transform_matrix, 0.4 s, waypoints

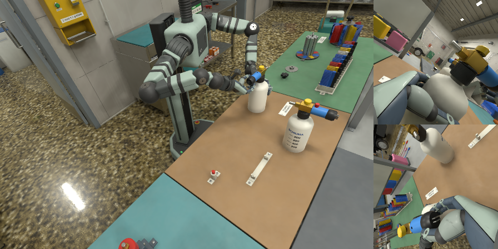R 443 -229 221, 39 92 1, 46 -18 -87, 33, tips 13 14 104, 21 60 106, 5 60 106, -9 36 47. L 479 -142 126, -11 -99 1, -99 11 0, 81, tips 13 14 102, 17 -89 104, 3 -86 106, -11 -86 102. Base. Camera 561 -1065 760, -38 62 -68, 91 39 -15
right matrix: 0.800 0.456 0.390 0.443 -0.344 -0.184 0.921 -0.229 0.492 -0.871 0.009 0.221; gripper: 0.033; thumb: 0.013 0.014 0.104; index: 0.021 0.060 0.106; middle: 0.005 0.060 0.106; ring: -0.009 0.036 0.047
left matrix: 0.005 -0.994 -0.107 0.479 0.005 0.107 -0.994 -0.142 1.000 0.004 0.006 0.126; gripper: 0.081; thumb: 0.013 0.014 0.102; index: 0.017 -0.089 0.104; middle: 0.003 -0.086 0.106; ring: -0.011 -0.086 0.102
base: 0.000 0.000 0.000

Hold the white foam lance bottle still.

right matrix: 0.796 0.463 0.390 0.443 -0.343 -0.186 0.921 -0.229 0.499 -0.867 0.011 0.222; gripper: 0.038; thumb: 0.013 0.012 0.104; index: 0.021 0.065 0.106; middle: 0.005 0.065 0.106
left matrix: 0.009 -0.994 -0.110 0.478 0.002 0.110 -0.994 -0.144 1.000 0.008 0.003 0.126; gripper: 0.073; thumb: 0.013 -0.014 0.107; index: 0.017 -0.072 0.108; middle: 0.003 -0.077 0.106; ring: -0.011 -0.080 0.103
